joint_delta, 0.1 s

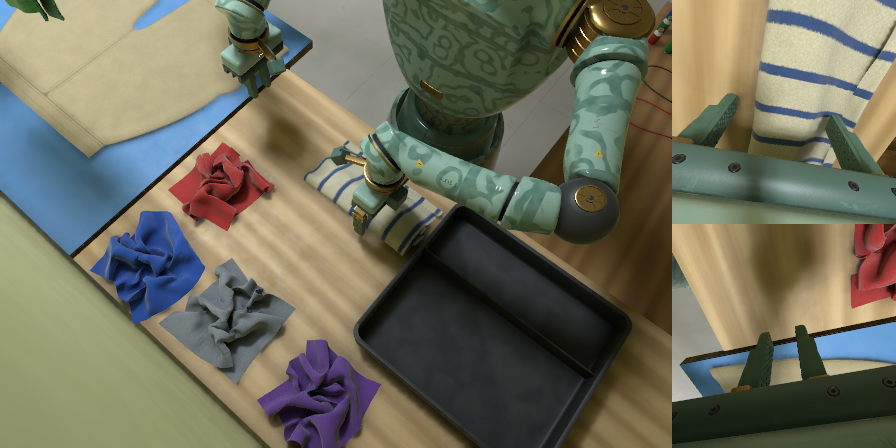R joints 100 58 -85 125 125 -112 13, 435 -237 102, 0 0 -100, 100 0 0, 25. L joints 99 29 -97 109 114 -100 21, 466 94 34, -1 1 -100, -100 1 1, 97. Torso joints 215. Base. Camera 856 305 933, -32 -26 -91, -65 76 1

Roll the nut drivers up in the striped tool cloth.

L482498497491477510492500 B500500500
